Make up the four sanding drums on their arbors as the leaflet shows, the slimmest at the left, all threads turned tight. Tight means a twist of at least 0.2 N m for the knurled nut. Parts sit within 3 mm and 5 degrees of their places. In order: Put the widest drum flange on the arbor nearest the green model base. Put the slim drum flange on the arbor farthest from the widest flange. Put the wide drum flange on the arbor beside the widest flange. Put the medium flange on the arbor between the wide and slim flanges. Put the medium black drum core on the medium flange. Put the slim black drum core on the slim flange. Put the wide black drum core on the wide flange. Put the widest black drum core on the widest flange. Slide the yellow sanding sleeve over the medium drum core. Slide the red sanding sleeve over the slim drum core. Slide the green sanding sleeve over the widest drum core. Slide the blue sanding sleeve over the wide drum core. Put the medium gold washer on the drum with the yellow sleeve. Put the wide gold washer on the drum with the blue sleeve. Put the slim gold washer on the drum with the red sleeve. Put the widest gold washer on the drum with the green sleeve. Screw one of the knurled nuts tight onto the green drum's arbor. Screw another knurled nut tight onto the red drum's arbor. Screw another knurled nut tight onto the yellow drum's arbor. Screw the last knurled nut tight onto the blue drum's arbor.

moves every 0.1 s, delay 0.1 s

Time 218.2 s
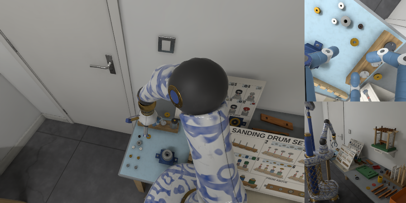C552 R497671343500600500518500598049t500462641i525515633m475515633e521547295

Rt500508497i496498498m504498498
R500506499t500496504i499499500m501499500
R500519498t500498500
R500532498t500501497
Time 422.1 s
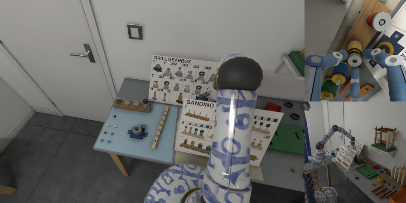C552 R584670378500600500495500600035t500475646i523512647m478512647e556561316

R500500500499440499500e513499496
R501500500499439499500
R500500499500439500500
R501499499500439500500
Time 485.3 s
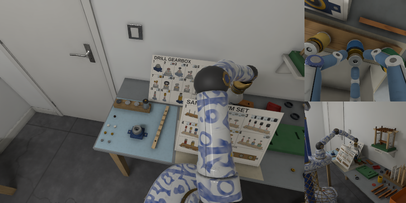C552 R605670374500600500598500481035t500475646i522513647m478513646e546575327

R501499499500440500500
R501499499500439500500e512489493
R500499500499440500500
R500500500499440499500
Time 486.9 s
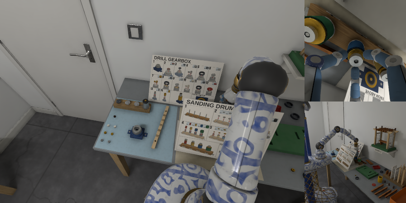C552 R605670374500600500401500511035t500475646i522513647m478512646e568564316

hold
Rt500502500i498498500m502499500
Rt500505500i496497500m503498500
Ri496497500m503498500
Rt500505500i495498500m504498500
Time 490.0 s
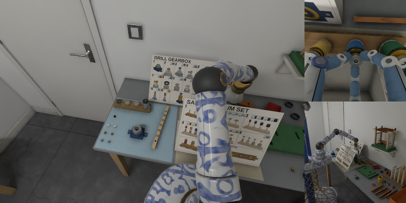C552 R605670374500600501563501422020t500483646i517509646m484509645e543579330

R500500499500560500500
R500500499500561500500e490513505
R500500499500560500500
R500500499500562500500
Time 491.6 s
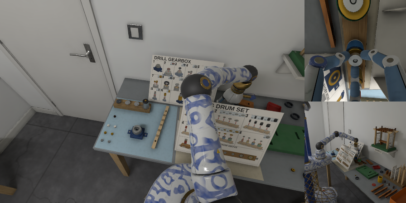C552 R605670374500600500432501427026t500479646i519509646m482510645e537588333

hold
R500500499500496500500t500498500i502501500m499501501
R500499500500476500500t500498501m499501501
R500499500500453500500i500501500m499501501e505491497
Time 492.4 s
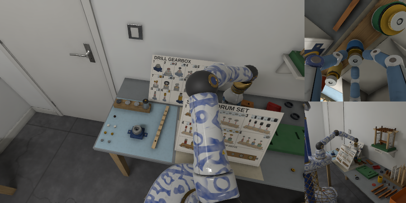C552 R605670374500600500526500403034t500475647i521512646m478512646e541582331

R500499500500439500500
R501500500500439500500e509489495
R500500500499439499500
R500500500499439499500
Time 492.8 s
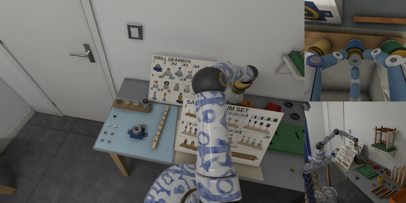C552 R605670374500600500591500459035t500475647i522513646m478513646e544577329

R501499500500439500500
R501499500500439500500e512489493
R500499500499439500500
R500500500499439500500
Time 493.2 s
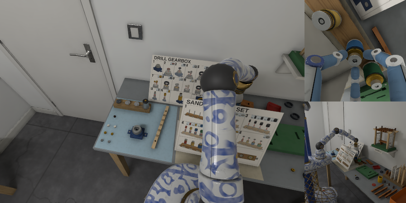C552 R605670374501600500589499545035t500475647i522513646m478513646e550572326

R500499500499439500500
R500499500500440500500e512491493
R500500500500440500500
R501500500499439499500
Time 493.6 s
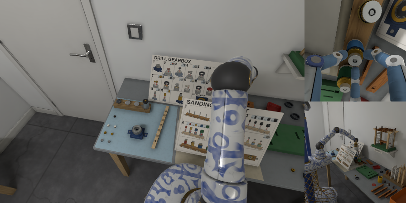C552 R605670374500600501521499598035t500475647i522513646m478513646e556568322

R501500499499439499500
R500499500499439500500
R500499500499439500500e514495492
R500500500500440500500
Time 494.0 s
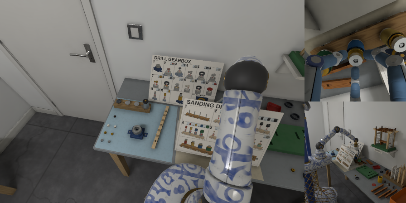C552 R605670374501600500437500578035t500475647i522513646m478513646e562565319

R499500500500439500500
R500499499499444500500
R500499500500464500500
R500500500500486500500
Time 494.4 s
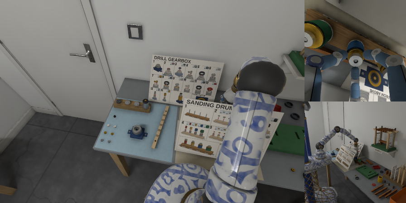C552 R605670374500600500401500514035t500475647i522513646m478513646e568564316

R500500500
hold
Rt500503500i498499500m502499500
Rt500505500i497498500m504498500
Rt500505500
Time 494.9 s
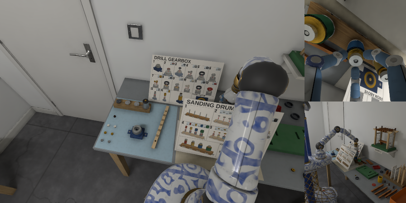C552 R605670374500600500401500512033t500476647i522512646m479512646e568564316

Rt500505500i497498500m504498500
Rt500505500i496498500m504498500
Rt500505500m504498500
Rt500502499i499500499m501499499
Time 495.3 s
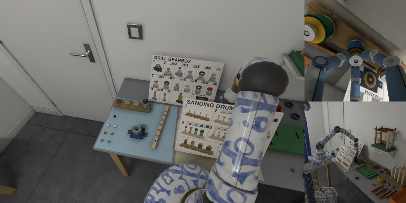C552 R605670374500600500401500512024t500482647i519511647m483510647e568564316

Rt500510495i489494494m512493494
Rt500518490i478487487m522487486
Rt500523486i472484481m528483480
R500499500500504500500t500522487i473485482m527484481
R500499500500522500500e491501504
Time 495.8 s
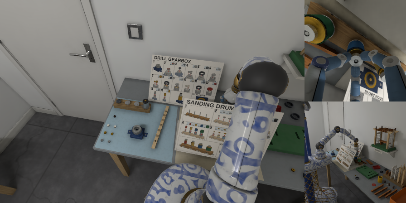C552 R605670374500600500401500514020t500484646i517510645m484509646e568564316

R499499500501543500500
R499499500501554500500t500521488
R499499500500556500500
R499499500500556501500
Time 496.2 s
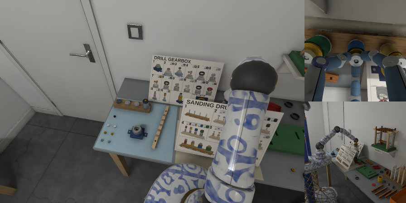C552 R605670374500600500434500575020t500484646i517509645m485509646e562565319

R499499501501557501500e484506508
R499499501501557500500
R499499501500555500500
R500499501500556500500
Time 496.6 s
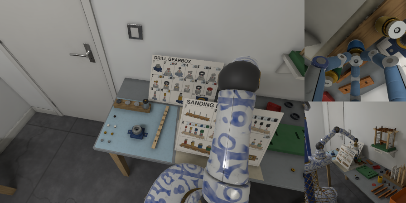C552 R605670374500600500510500600020t500483646i517509645m485509646e556568322

R500499501501556500500
R500499501501556500500e485509508
R500499501501557500500
R500499501501556500500
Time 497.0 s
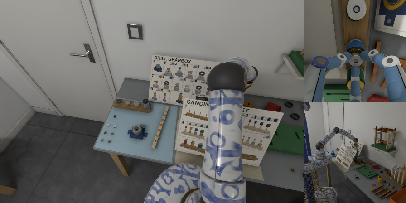C552 R605670374500600500580500561020t500483646i517509645m484509646e551571325

R501499501501556500500
R501499501500556500500
R501499501500556500500e488512507
R501499500501557500500
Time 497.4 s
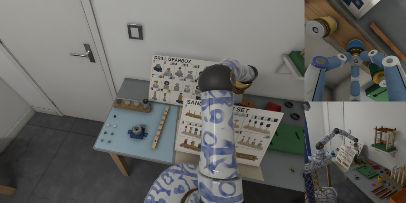C552 R605670374500600500599500484020t500483646i517509645m484509646e546576328

R501499500501557500500
R501499500500555500500e490512506
R501499500500553500500
R501499499500539499500
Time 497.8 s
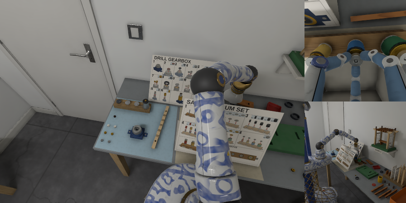C552 R605670374500600500556500417021t500483646i518508645m486511646e542580330

R502499498500522499500
R502499497500514500500i471490483m523479482
R502499498500512500500i470492483m521478482
R502499498500512500500
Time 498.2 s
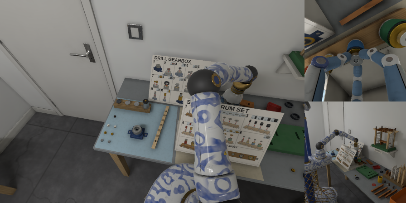C552 R605670374500600500533501406021t500483646i519505645m488513645e541581330

R502499498500512500500i469494483m520477482
R502499498500512500500
R501499498500512499500i469495483m520476482e496505502
R501499497500512499500
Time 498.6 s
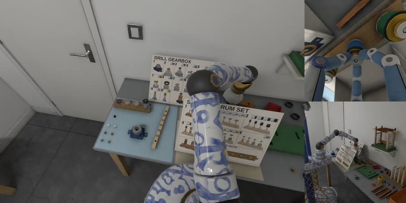C552 R605670374500600501516501401020t500483646i519506645m487511645e540583331

R501499497499512500500t501522488i468495482
R501499497499513500500
R501499497500513500500t501522488i467496482m521478482
R501499497500512500500
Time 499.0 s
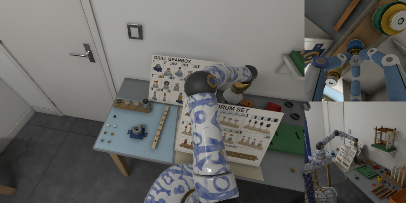C552 R605670374500600501499501400020t500483646i519506645m486510645e539584331

R501499497500512500500
R501499497499513500500t501522488i467497482m521478482
R501499497499513500500
R501499497500513500500t501522488i466498482m520477482
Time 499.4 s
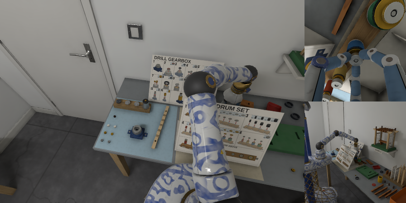C552 R605670374500600500482500402020t500483646i519505645m486510645e539585331

R500499496500512500500
R500499497500513500500
R500500497499512500500t501522488i466500482
R500500497499508500500
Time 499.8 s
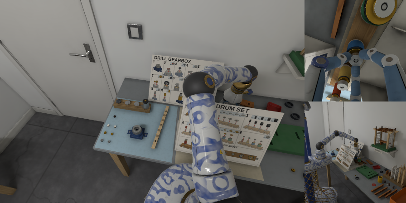C552 R605670374500600501465501406020t500483646i519505645m486509645e538585332

Rt501522487m520476481
Rt501522487i465501481
Rt501522487
Rt501517491i472498486m519484486
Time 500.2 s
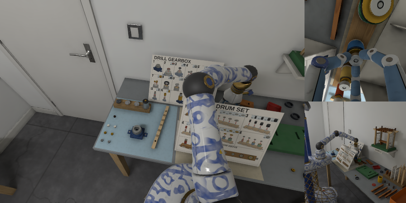C552 R605670374500600501463501407020t500483646i519506645m485509645e538585332

Rt500506498i491499497m506493497
Rt500499500i501500500m499500500
Rt500499500m499500500
Rt500499499i501502500m498501500
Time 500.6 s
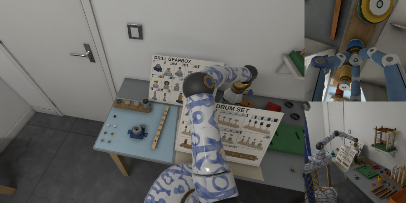C552 R605670374500600501463501407025t500480647i521505646m485510646e538585332

Rt500499499i501502500m498501500
R500500498t500495499i504505500m494503500
Rt500495499i503506500
Rt500495500i501505501
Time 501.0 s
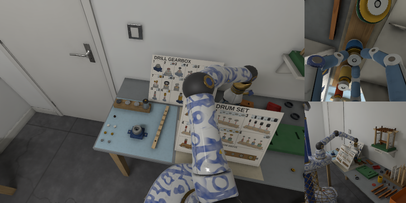C552 R605670373500600500462500407033t500475646i524510646m480513646e538585332

Rt500498501m497501501
Ri499502501
hold
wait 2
R500490500e498498499
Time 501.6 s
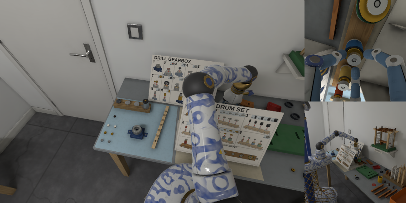C552 R605670373500600500463500407037t500473647i523513647m477514647e538585332

R500480500e497494497
R500471500
R501465499
R500462499
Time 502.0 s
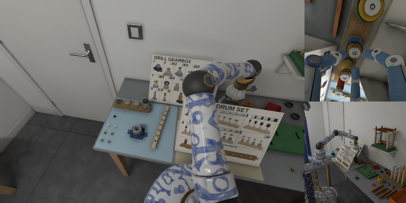C552 R605659373500600500463500407037t500473647i523513647m477514647e537581330

R500462500
R500469500
R500478500
R500488500
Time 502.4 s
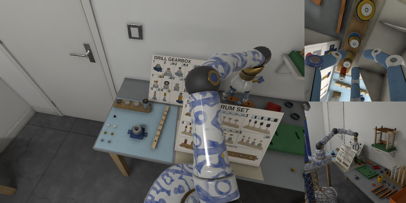C552 R605646373500600500463501407037t500473647i523513647m477514647e538575327

hold
hold
hold
hold
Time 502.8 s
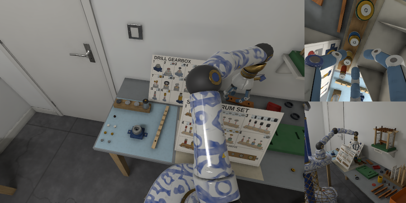C552 R605645373500600500463500407037t500473647i523513647m477514647e538575327

hold
hold
hold
hold
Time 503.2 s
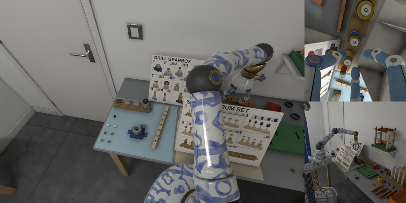C552 R605645373500600500463500407037t500473647i523513647m477514647e538575327

hold
hold
hold
hold
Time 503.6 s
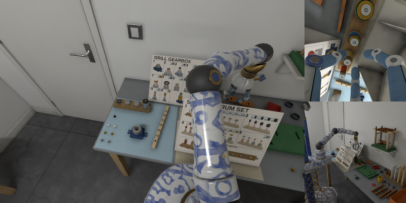C552 R605645373500600500463500407037t500473647i523513647m477514647e538575327

done
